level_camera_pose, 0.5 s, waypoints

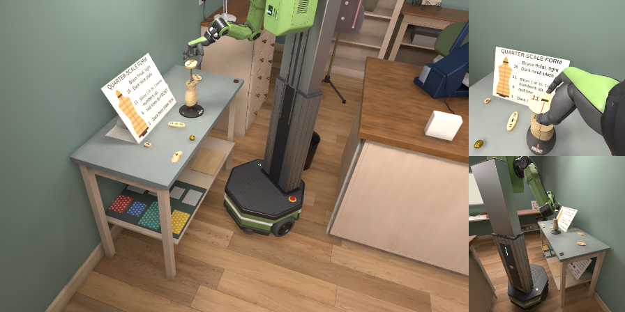R -166 746 1616, -17 88 -45, -95 -3 31, 33, tips 15 14 124, 15 80 125, 7 45 63, -10 43 56. Base. Camera 1811, 4 64 77, 100 -6 0
R459686654483588455405497531033t500500500i500500500m500500500r500500500 B500500500

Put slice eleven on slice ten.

R458689654484588454405499531018t502512499i501488499
